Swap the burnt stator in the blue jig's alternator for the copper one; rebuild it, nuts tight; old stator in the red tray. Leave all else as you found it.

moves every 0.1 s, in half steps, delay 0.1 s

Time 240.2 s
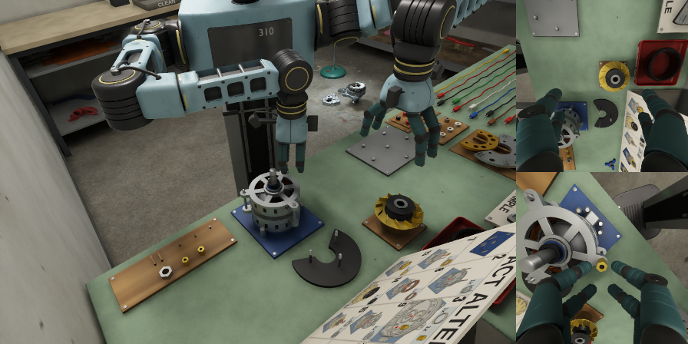C541 R509622395500600500495500600026t518479631i519521631m481518630r481482630e434568382 L558598377500600500559500419108t519562632i519438631m481438631r481563631e605545437

R485498524500340500500
R480498520500340500500
R478500517500340500500
R476500511500340500500
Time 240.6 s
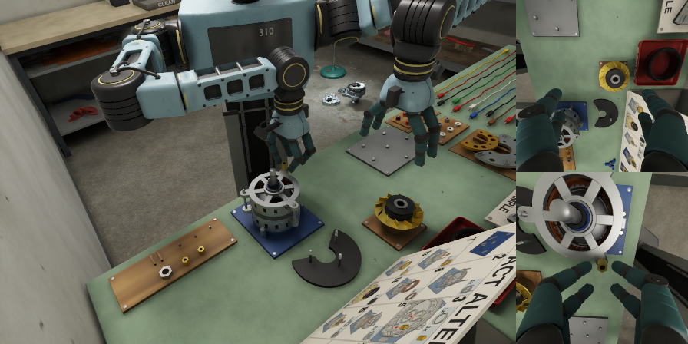C541 R507622399500600500420500560026t518479631i519521631m481521631r481480631e432568382 L558598377500600500559500419108t519562632i519438631m481438631r481563631e605545437

R473500508500340500500
R473498501500340500500t500508498i500487496m500487496r500513496
R472498496500340500500t500504500i500496500m500496500r500504500
R476500491500340500500t500503501i500497501m500497501r500503501
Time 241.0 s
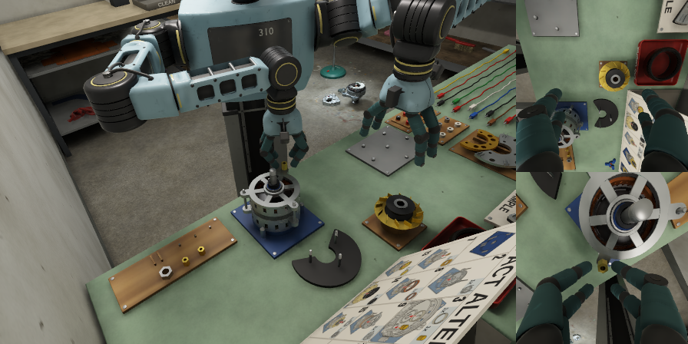C541 R504622399500600500403500477017t518483630i519516630m481515629r481485630e428568382 L558598377500600500559500419108t519562632i519438631m481438631r481563631e605545437

R479500489500348500500t500502502i500504502m500499502r500501502
R486500491500392500500t500503501m500497501r500503501
R492500496500442500500t500505500i500502500m500496500r500505500
R496500501500484500500t500507497i500489496m500491496r500509496
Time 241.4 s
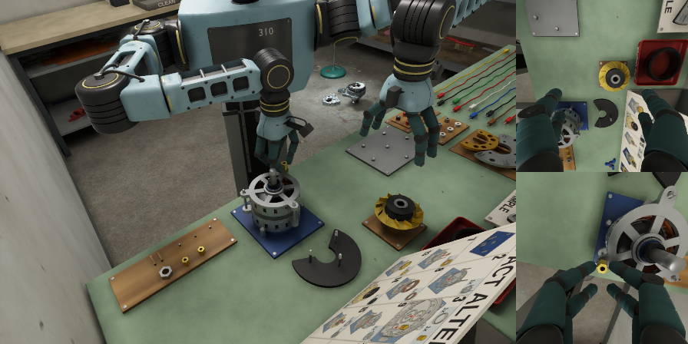C541 R501622398500600500444500417016t518486631i519518631m481513631r481487631e426569382 L558598377500600500559500419108t519562632i519438631m481438631r481563631e605545437

R500498503500510500500t500520490i500468484m500471484r500529484
R503498508500556500500t500530480i500455467m500459467r500540467
R510498513500600500500t500532477i500455462m500461464r500539464
R515498513500636500500m500462465e523492500
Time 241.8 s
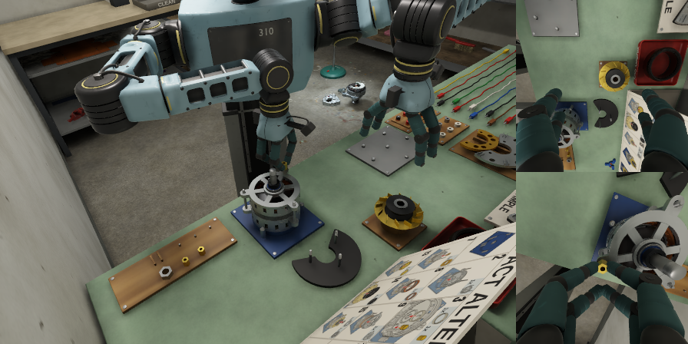C541 R501623398500600500435500424006t518490630i519512630m481505628r481495628e427569382 L558598377500600500559500419108t519562632i519438631m481438631r481563631e605545437

R520498513500652500500t500531478i500456463r500538465
R522498509500658500500i500456462
R522498503499660498500
R523498497499660498500
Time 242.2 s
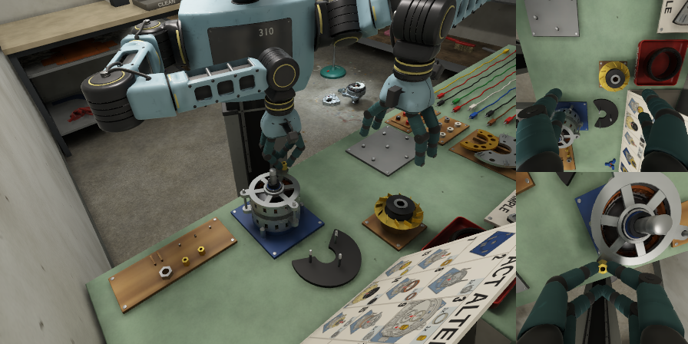C541 R504623399500600501400500495006t518490629i519512630m481505628r481496628e431568382 L558598377500600500559500419108t519562632i519438631m481438631r481563631e605545437

R522498493499660498500
R519498488500660500500
R516498485500660500500
R511498481500660500500
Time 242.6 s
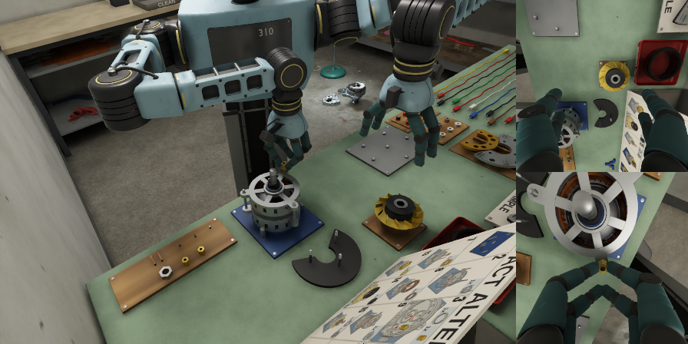C541 R508623398500600500432500573006t518490629i519512630m481505628r481496628e433567382 L558598377500600500559500419108t519562632i519438631m481438631r481563631e605545437

R507498480499660498500
R501498479499662498500
R497498480500654500500
R496498485500612500500i500456461m500462464r500538464
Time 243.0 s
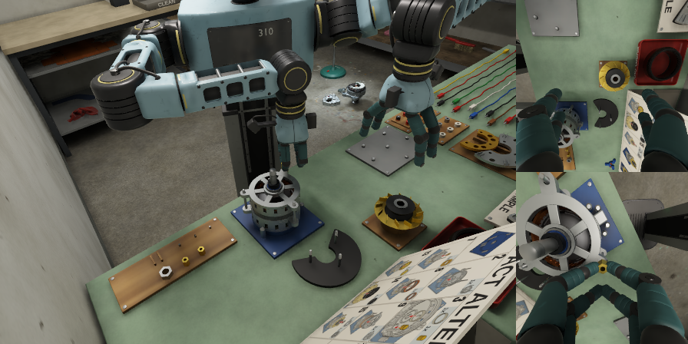C541 R509623394500600500513500599006t518490629i519512630m481505628r481496628e433567382 L558598377500600500559500419108t519562632i519438631m481438631r481563631e605545437

R498498494500564500500
hold
hold
hold
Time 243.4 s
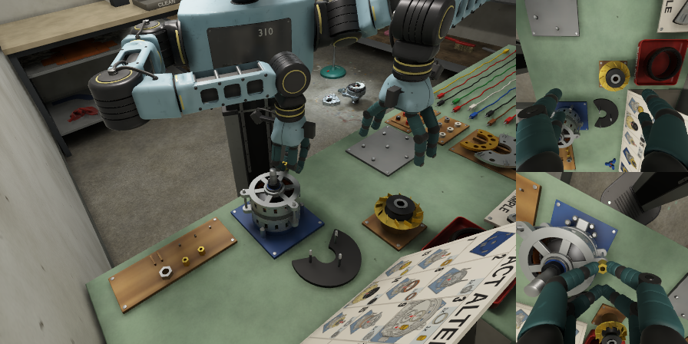C541 R508623392500600500549500587006t518490629i519512630m481505628r481496628e433567382 L558598377500600500559500419108t519562632i519438631m481438631r481563631e605545437

hold
R501496504498496501500t501525485i500463474m500468475r500532475
R501496504498492501500t500509496i500486493m500488493r500512493
R501496504500488500500t500499500i500501500m500501500r500499500
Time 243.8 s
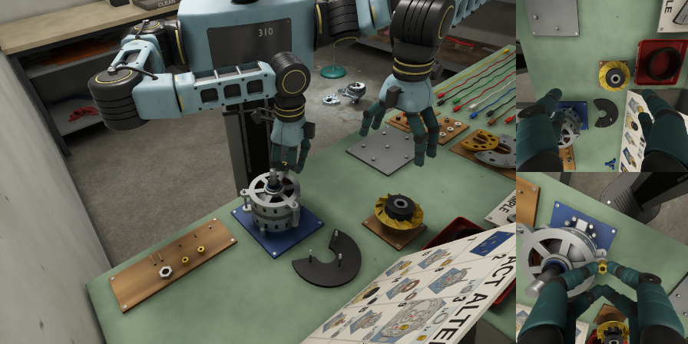C541 R509623392500600500549500587006t519490630i519512630m481505628r481495628e433567382 L558598377500600500559500419108t519562632i519438631m481438631r481563631e605545437

R502496506500480500500t499497500i500503500m500503500r500497500
R503498510500442500500t500496500i500505500m500504500r500496500
R502500519500398500500t500493500i500509500m500510501r500490501
R498500524500364500500t500492501i500506501m500511502r500489502
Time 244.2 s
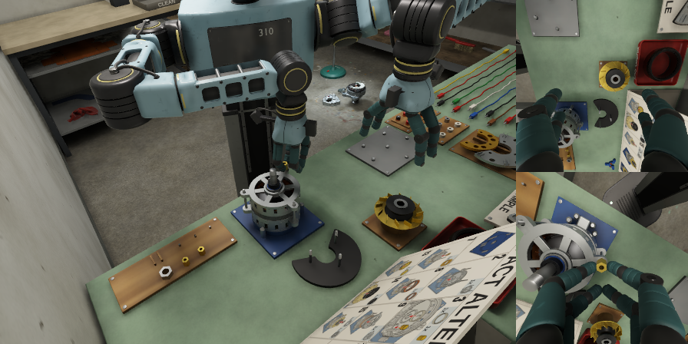C541 R509622393500600500532500595015t518485630i519516630m481509628r481491628e434567382 L558598377500600500559500419108t519562632i519438631m481438631r481563631e605545437

R495500526500348500500t500495501m500509502r500490502
R489498526500342500500m500506502
R485498524500340500500r500496501
R482498519500340500500
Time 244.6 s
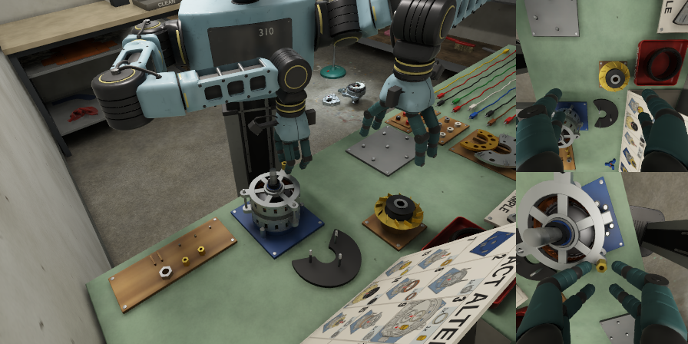C541 R509622397500600500453500588026t518478631i519521631m481519631r481481630e433567382 L558598377500600500559500419108t519562632i519438631m481438631r481563631e605545437

R478500517500340500500
R476500511500340500500m500501500
R473500508500340500500t500501500m500499500
R474498502500340500500t500508498i500489497m500487496r500512497
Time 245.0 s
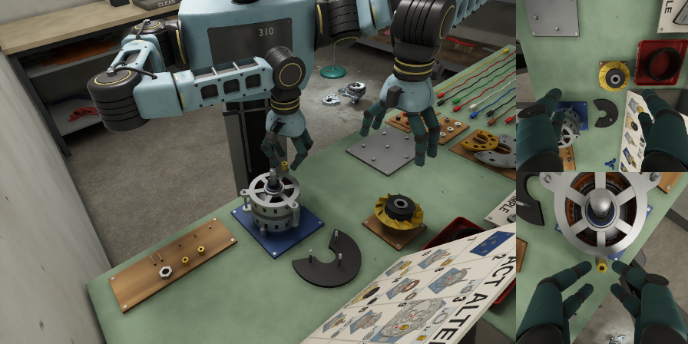C541 R506622399500600500402500520026t518478631i519521631m481520631r481479631e431568382 L558598377500600500559500419108t519562632i519438631m481438631r481563631e605545437

R475498497500340500500t500505500i500496500m500495500r500504500
R476498491500340500500t500504501i500497501m500496501r500504501
R479500489500348500500t500503501i500498501m500498501r500502501
R486500491500392500500t500505500m500496500r500504500
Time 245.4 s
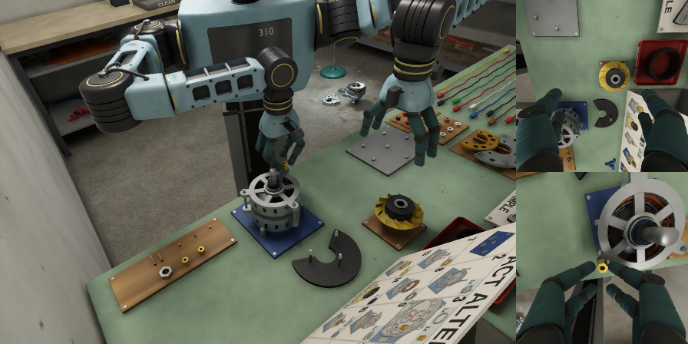C541 R502622399500600500422500438016t518484631i519516631m481514631r481485631e427568382 L558598377500600500559500419108t519562632i519438631m481438631r481563631e605545437

R491500494500444500500t500505500i500496500m500496500r500505500
R494500499500484500500t500502500i500499500m500499500r500502500
R498500504500510500500t500515492i500477488m500478488r500522488
R503500508500554500500t500527482i500461472m500463472r500537472
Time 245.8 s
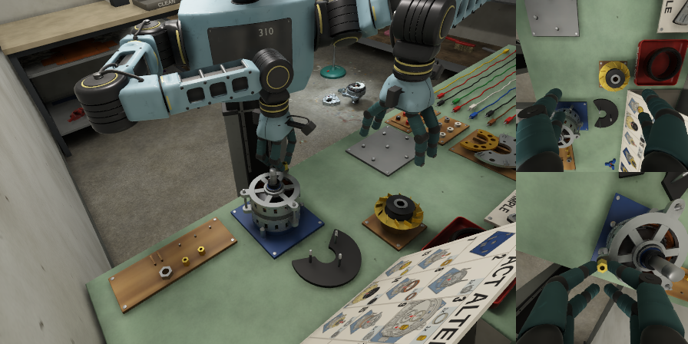C541 R501622397500600500447500415010t518488631i519514631m481510631r481490631e426568382 L558598377500600500559500419108t519562632i519438631m481438631r481563631e605545437

R510500513500600500500t500529481i500459469m500464470r500536471
R515498513500636500500t500527483i500460470m500467473r500533473
R520498513500652500500t501529480i500458465m500464468r500536468
R522498509499658498500t501530480i500457465
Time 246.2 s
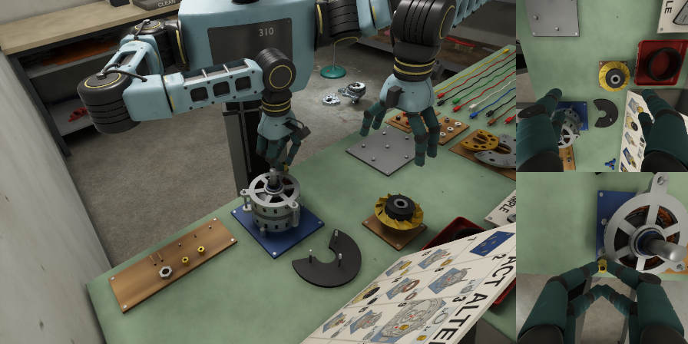C541 R503623399500600501412500453006t518490630i519512630m481504628r481495628e429569382 L558598377500600500559500419108t519562632i519438631m481438631r481563631e605545437

R522498503499660498500m500464467
R522498496499662498500
R521498491500662500500e520492500
R517498487500660500500
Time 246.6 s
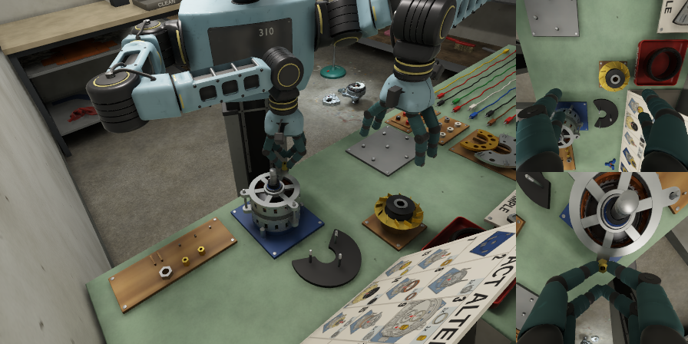C541 R507623399500600500407500538006t519490630i519512630m481504628r481495628e432568382 L558598377500600500559500419108t519562632i519438631m481438631r481563631e605545437

R513498485500660500500
R508498481499660498500
R504498479497660500500
R499498478498660501500
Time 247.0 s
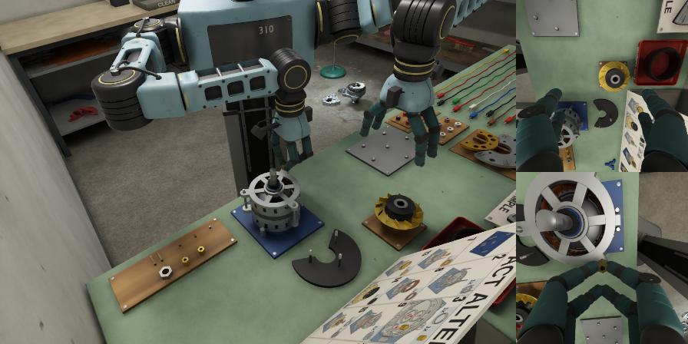C541 R509623396500600500470500595006t519490630i519512630m481504628r481495628e434567382 L558598377500600500559500419108t519562632i519438631m481438631r481563631e605544437

R494498479500652500500t499523487i500465476m500470478r500530478
R493498488500608500500t500508496i500486494m500489494r500511494
R496498495500558500500t500499500i500501500m500501500r500499500
R498498501500518500500t501497500i500503500m500503500r500497500
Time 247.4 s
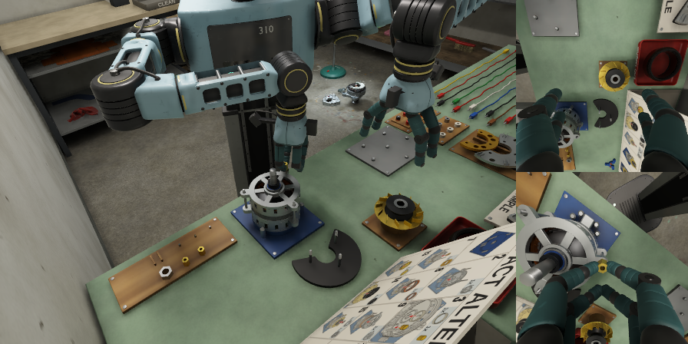C541 R509623393500600500542500591008t519488630i519512630m481505628r481494628e433567382 L558598377500600500559500419108t519562632i519438631m481438631r481563631e605544437

R498498504500490500500t500496500i500505500m500504500r500496500
R500498510500444500500t500493500i500509500m500511501r500490501
R501498517500400500500t500492501i500506501m500511502r500489502
R500498523499364498500t500495501m500510502r500491502
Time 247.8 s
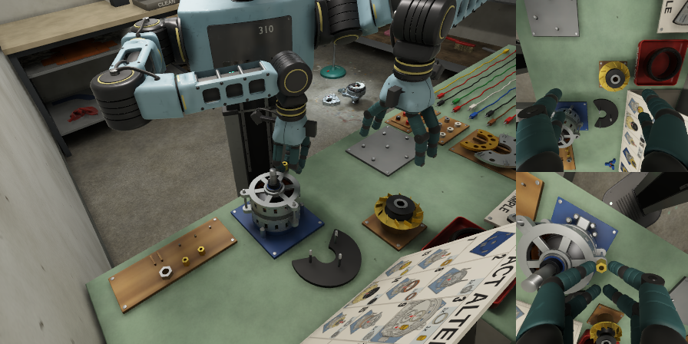C541 R509623393500600500532500595021t519482630i519519630m481513629r481487629e434567382 L558598377500600500559500419108t519562632i519438631m481438631r481563631e605544437

R495500526499348498500t500499501r500494502
R491500527500342500500m500504501
R487500525500340500500
R483498521500340500500r500499500
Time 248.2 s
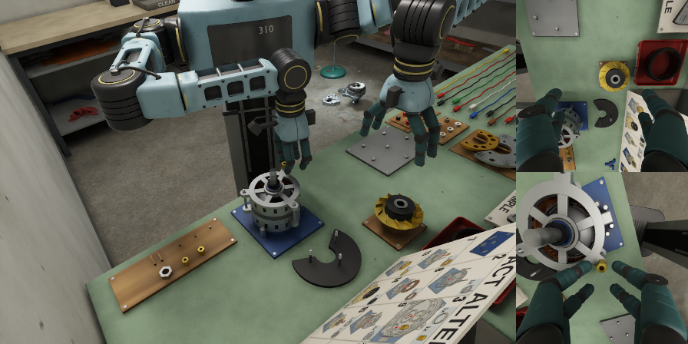C541 R509623397500600500453500588026t519479631i519521631m481520631r481480631e433567382 L558598377500600500559500419108t519562632i519438631m481438631r481563631e605544437

R478498517500340500500
R474498512500340500500
R472500506500340500500t500501500i500499500m500499500r500501500
R473500501500340500500t500507497i500491497m500491497r500509497
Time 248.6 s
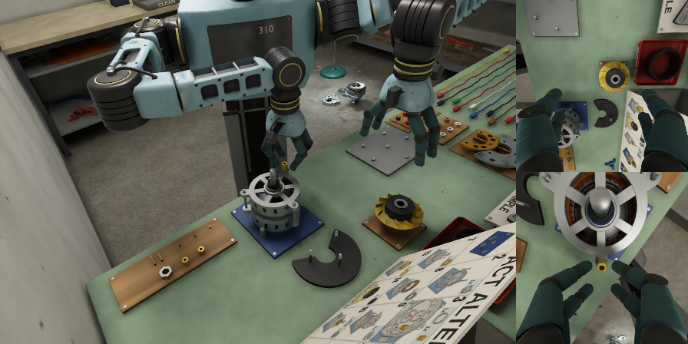C541 R506622400500600500402500520025t519479631i519521631m481521631r481479631e430567382 L558598377500600500559500419108t519562632i519438631m481438631r481563631e605544437

R474500495500340500500t500505500i500495500m500496500r500505500
R476498491500340500500t500504500i500496500m500496500r500504500
R479498489500348500500t500502501i500498501m500498501r500502501
R486498491500392500500t500504501i500497501m500497501r500503501
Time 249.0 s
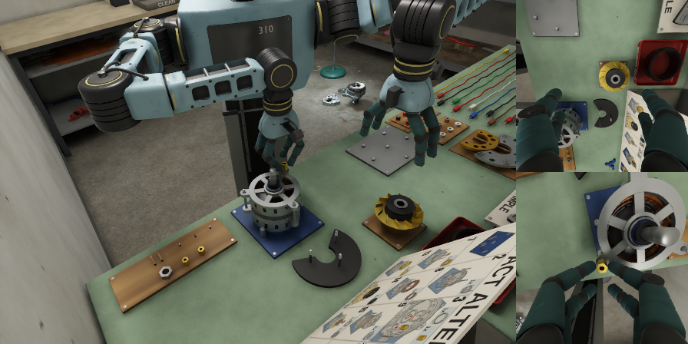C541 R502623399500600500422500438014t519485631i519515631m481516630r481485631e427568382 L558598377500600500559500419108t519562632i519438631m481438631r481563631e605544437

R492500496500444500500t500504500i500496500m500496500r500504500
R496500501500484500500t499500500i500500501m500496500r500504500
R500500503500510500500t500510495i500485493m500486494r500514494
R503500508500554500500t500524487i500466479m500469480r500532480
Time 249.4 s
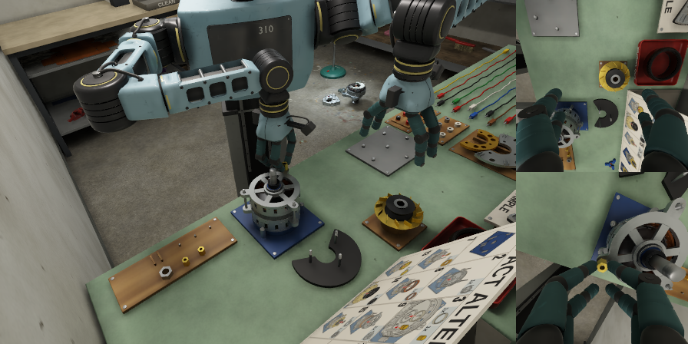C541 R501623398500600500447500415011t519487631i519514632m481511631r481489631e426568382 L558598377500600500559500419108t519562632i519438631m481438631r481563631e605544437

R510500513500600500500t500532478i500455462m500460465r500540465
R517498515500636500500t500530480i500457465m500465470r500535469
R520498513500652500500m500466471r500534470
R522498509499658498500i500457464m500465470r500535469
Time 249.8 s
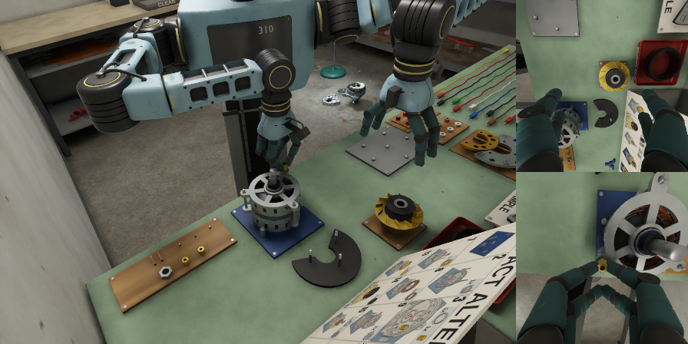C541 R503623399500600501412500453006t519490630i519512630m481505628r481496628e429568382 L558598377500600500559500419108t519562632i519438631m481438631r481563631e605544437

R522498503499660498500t500530480i500456463m500465469
R522498496499660498500
R521498491500662500500
R517498487500662500500
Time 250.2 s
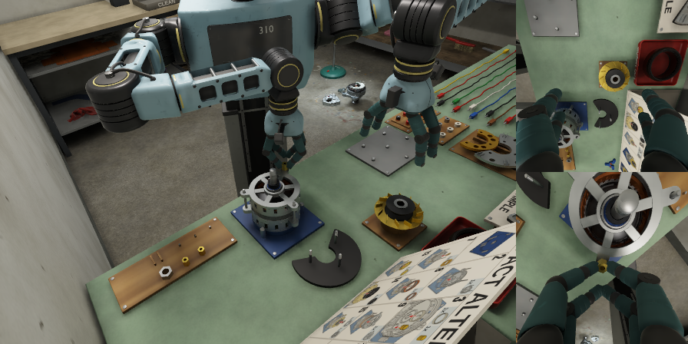C541 R507623399500600500407500537006t519490630i519512630m481505628r481496628e432568382 L558598377500600500559500419108t519562632i519438631m481438631r481563631e605544437

R513498485500662500500e513492500 Le497500500
R508498481500660500500
R504498479498660501500
R499498478498660501500
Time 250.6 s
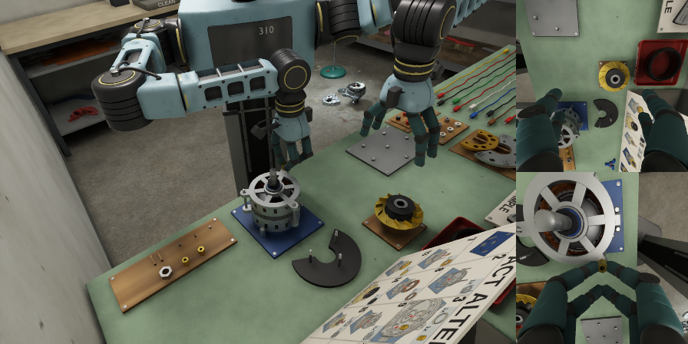C541 R509623396500600500470500595006t519490630i519512630m481505628r481496628e434567382 L558598377500600500559500419108t519562632i519438631m481438631r481563631e605544437

R494498479498652501500
R492498486499612498500
R494498495499564498500
hold
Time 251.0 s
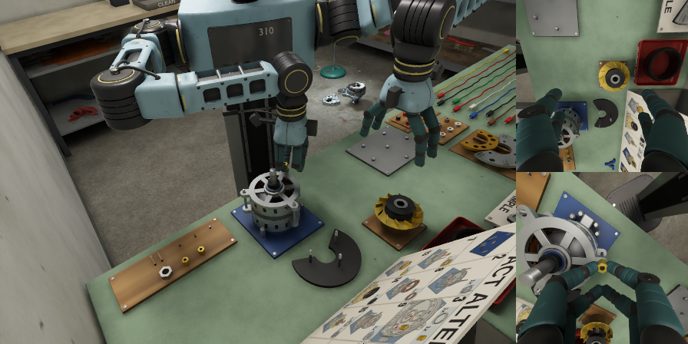C541 R509623393500600500543500590006t519490630i519512630m481505628r481496628e433567382 L558598377500600500559500419108t519562632i519438631m481438631r481563631e605544437

hold
hold
hold
R498496504500496500500t500524487i500464475m500471479r500529478
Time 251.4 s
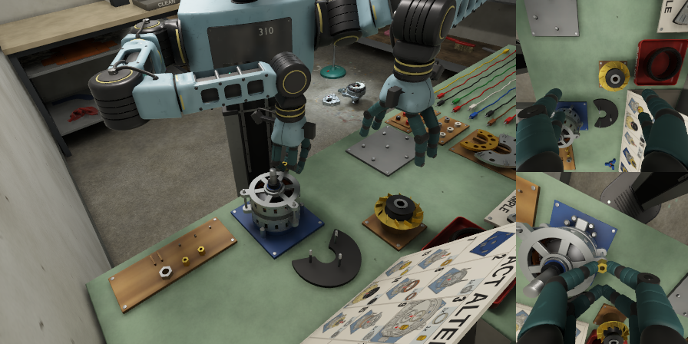C541 R509623392500600500550500587006t519490630i519512630m481505628r481496628e433567382 L558598377500600500559500419108t519562632i519438631m481438631r481563631e605544438

R498496504500492500500t500509496i500486494m500489494r500511494
R499496506500488500500t500499500i500501500m500501500r500499500
R499496506500480500500t500497500i500503500m500503500r500497500
R501498512500442500500t500496500i500505500m500504500r500496500
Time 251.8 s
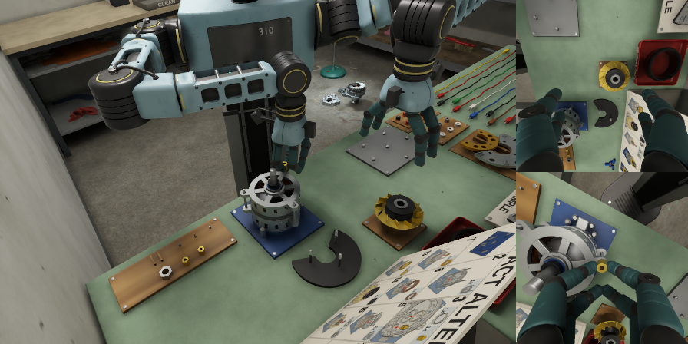C541 R509623393500600500545500589011t519486630i519514631m481507628r481493629e433567382 L558598377500600500559500419108t519562632i519438631m481438631r481563631e605544438

R502498519498400501500t500492500i500508500m500510501r500490501
R500500523498364501500t500492500i500506500m500511502r500489502
R497500525500348500500t500496500m500509502r500490502
R491500524500342500500t500499501m500506502
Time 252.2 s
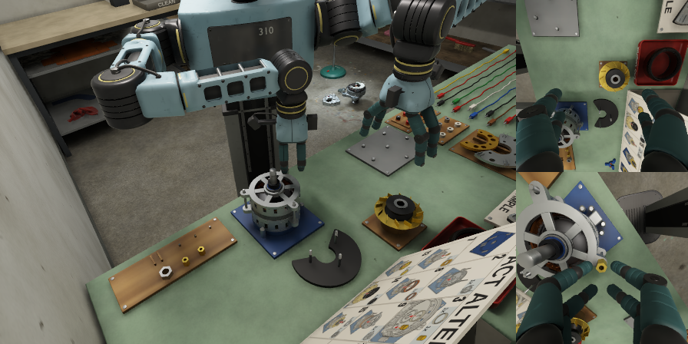C541 R509623396500600500484500599026t519479630i519520631m481517630r481483630e434567382 L558598377500600500559500419108t519562632i519438631m481438631r481563631e605544437

R485498524500340500500r500496501
R480498520500340500500
R478498517500340500500
R474500512500340500500m500501500
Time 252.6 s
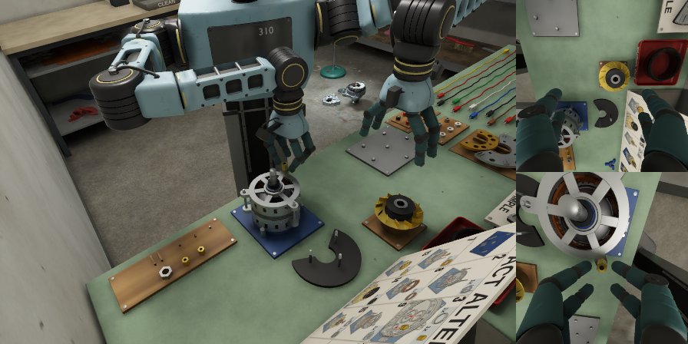C541 R507622399500600500414500551026t519479631i519521631m481520631r481480631e432567382 L558598377500600500559500419108t519562632i519438631m481438631r481563631e605544437

R473500508500340500500t500501500m500499500
R474500502500340500500t500508498i500490497m500490497r500510497
R475498497500340500500t500505500i500496500m500495500r500504500
R476498491500340500500t500505500i500497501m500496501r500504501
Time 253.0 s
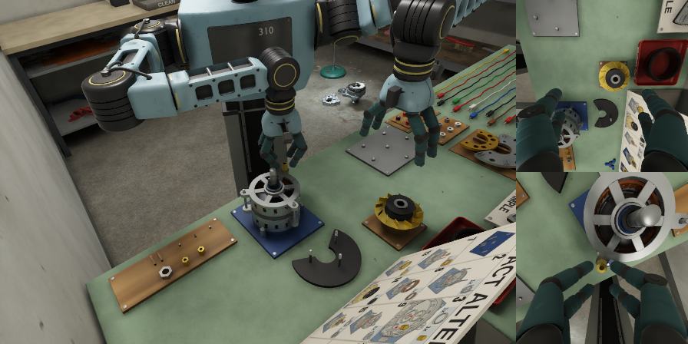C541 R503623399500600500406500466015t519484630i519516630m481515630r481485630e429568382 L558598377500600500559500419108t519562632i519438631m481438631r481563631e605544437

R479500489500348500500t500503500i500499501m500498501r500502501
R486500491500392500500t500505500i500497501m500496501r500503501
R491500494500444500500t500505500i500496500m500495500r500505500
R496498501500484500500t500499500i500496500
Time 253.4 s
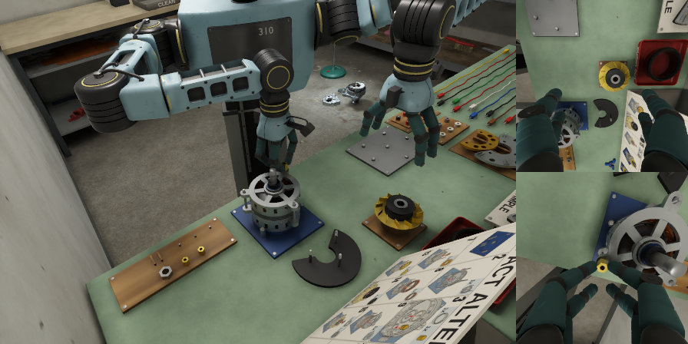C541 R501623398500600500446500416011t519487631i519514631m481512631r481487631e426568382 L558598377500600500559500419108t519562632i519438631m481438631r481563631e605544437

R498500504500510500500t500509496i500485494m500486494r500514494
R503500508500554500500t500523487i500467480m500469479r500531480
R510500513500600500500t500531480i500458466m500462467r500538468
R517498515500636500500t500528482i500461469m500467472r500533472
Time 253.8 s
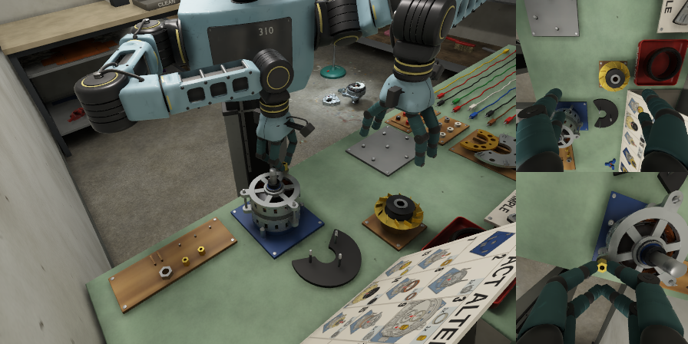C541 R501623398500600500430500429006t519489630i519512630m481504628r481495628e427568382 L558598377500600500559500419108t519562632i519438631m481438631r481563631e605544437

R520498513500652500500i500461470m500467473r500533473
R522498509499658498500t500528482i500460468m500466471r500534472
R522498503499660498500t500529481i500459466m500465469r500535470
R523498497499660498500
